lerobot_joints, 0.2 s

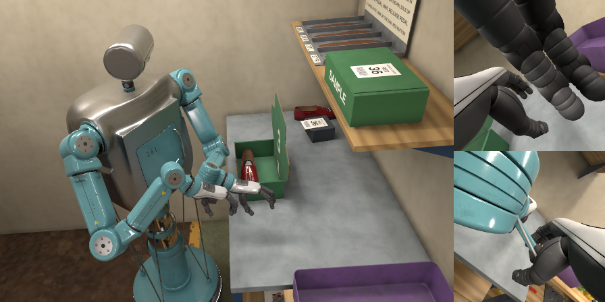R joints 37 25 -41 128 31 -89 25, 420 -62 1044, 9 6 -99, 81 58 11, 51, tips 15 14 124, 21 80 125, 4 80 125. L joints 31 1 -54 101 -38 -99 75, 502 57 991, 42 10 -90, -76 -50 -41, 62, tips 16 -8 124, 21 -85 126, 4 -85 125. Torso joints 393. Base. Camera 957 -697 1901, -49 64 -60, 83 56 -8
{"right_j1.pos": 37.2, "right_j2.pos": 24.9, "right_j3.pos": -41.3, "right_j4.pos": 128.4, "right_j5.pos": 30.9, "right_j6.pos": -89.3, "right_j7.pos": 24.6, "right_grip.pos": 53, "right_thumb_x.pos": 15.4, "right_thumb_y.pos": 13.7, "right_thumb_z.pos": 124.4, "right_index_x.pos": 21.0, "right_index_y.pos": 79.7, "right_index_z.pos": 125.3, "right_middle_x.pos": 4.1, "right_middle_y.pos": 80.2, "right_middle_z.pos": 125.2, "left_j1.pos": 30.7, "left_j2.pos": 1.2, "left_j3.pos": -53.6, "left_j4.pos": 100.9, "left_j5.pos": -38.2, "left_j6.pos": -98.8, "left_j7.pos": 75.5, "left_grip.pos": 64, "left_thumb_x.pos": 15.5, "left_thumb_y.pos": -8.3, "left_thumb_z.pos": 124.3, "left_index_x.pos": 21.1, "left_index_y.pos": -84.9, "left_index_z.pos": 125.6, "left_middle_x.pos": 4.0, "left_middle_y.pos": -84.9, "left_middle_z.pos": 125.2, "t1.pos": 392.7, "forward.pos": 0.0, "left.pos": 0.0, "turn_left.pos": 0.0}

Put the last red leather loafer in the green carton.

{"right_j1.pos": 37.3, "right_j2.pos": 24.9, "right_j3.pos": -41.3, "right_j4.pos": 128.2, "right_j5.pos": 30.9, "right_j6.pos": -89.3, "right_j7.pos": 24.5, "right_grip.pos": 53, "right_thumb_x.pos": 15.7, "right_thumb_y.pos": 14.4, "right_thumb_z.pos": 124.4, "right_index_x.pos": 20.9, "right_index_y.pos": 79.2, "right_index_z.pos": 124.5, "right_middle_x.pos": 4.1, "right_middle_y.pos": 80.4, "right_middle_z.pos": 125.3, "left_j1.pos": 30.8, "left_j2.pos": 1.0, "left_j3.pos": -53.6, "left_j4.pos": 100.6, "left_j5.pos": -38.2, "left_j6.pos": -98.8, "left_j7.pos": 75.5, "left_grip.pos": 64, "left_thumb_x.pos": 15.5, "left_thumb_y.pos": -7.9, "left_thumb_z.pos": 124.2, "left_index_x.pos": 21.1, "left_index_y.pos": -84.7, "left_index_z.pos": 125.6, "left_middle_x.pos": 3.7, "left_middle_y.pos": -84.6, "left_middle_z.pos": 125.2, "t1.pos": 392.7, "forward.pos": -27.5, "left.pos": 51.9, "turn_left.pos": -4.2}
